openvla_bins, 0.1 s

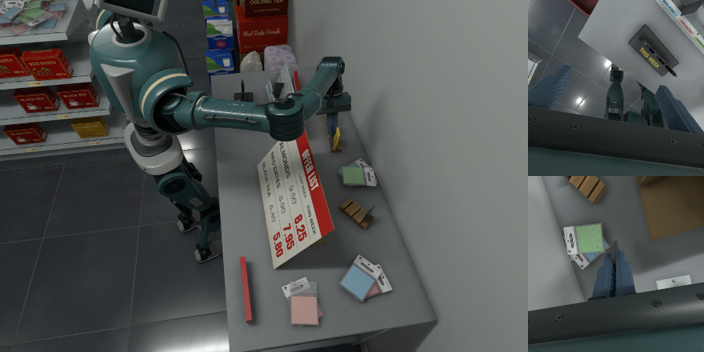R 228 -152 1027, 13 81 57, -99 13 5, 3. L -161 -643 1187, 0 57 82, 54 69 -48, 110. Base. Camera 993, 0 -57 -82

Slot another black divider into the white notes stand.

115 113 134 125 117 108 0 128 128 128 128 128 128 255 128 128 128
